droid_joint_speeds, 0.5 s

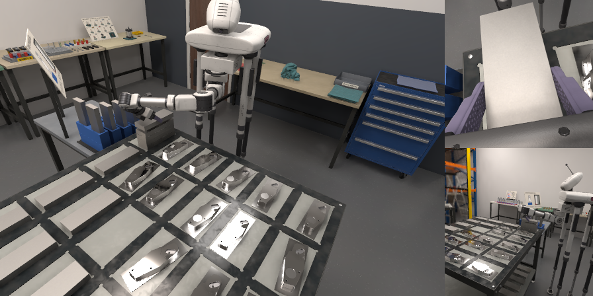R joints -15 101 94 94 38 105 113, 545 -243 143, -69 19 -70, 26 96 0, 75. Torso joints 676. Base. Camera 1580 460 820, -78 -23 -58, -32 94 6

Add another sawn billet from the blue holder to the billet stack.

[0.00, -0.05, 0.03, 0.01, 0.05, -0.03, 0.02, 0.20, 0.000, 0.000, 0.000, 0.000]
